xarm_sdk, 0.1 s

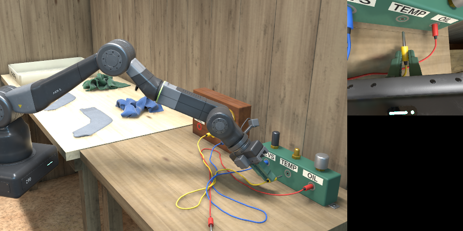R 933 27 912, 68 5 -73, 62 -59 53, 12. Base. Camera 923 -1043 1474, -24 91 -34, 97 26 0
arm.set_servo_cartesian([933.5, 27.1, 912.1, 144.3, -25.3, 63.5])
arm.set_gripper_position(93)
base.move(0.0, 0.0, 0.0)

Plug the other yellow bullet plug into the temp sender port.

arm.set_servo_cartesian([935.5, 29.2, 912.1, 144.3, -25.3, 63.5])
arm.set_gripper_position(1)
